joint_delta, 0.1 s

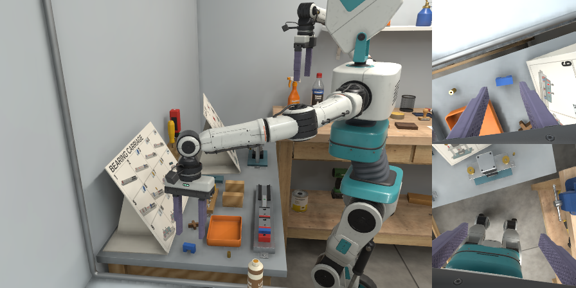R joints 141 20 -92 98 -41 98 -100, 302 -37 387, 0 0 -100, 0 -100 0, 128. L joints 92 82 -103 47 -86 81 -111, 339 751 60, -2 6 -100, 97 24 0, 56. Torso joints 385. Base. Camera -161 1408 623, 50 -80 -34, -85 -52 -2

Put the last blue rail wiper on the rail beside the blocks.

L501504500508496497504500
